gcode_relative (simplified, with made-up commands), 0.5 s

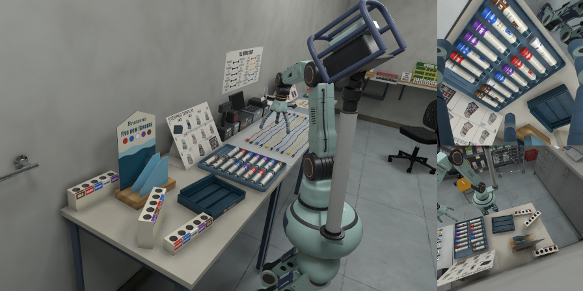R 203 -370 275, 0 0 -100, 0 100 0, 142, tips 0 -82 147, 71 41 147, -71 41 147. Base. Camera 150 1254 853, 19 -89 -41, -96 -26 11

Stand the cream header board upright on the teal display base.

M100 (base) 15.3 14.3 -2.8
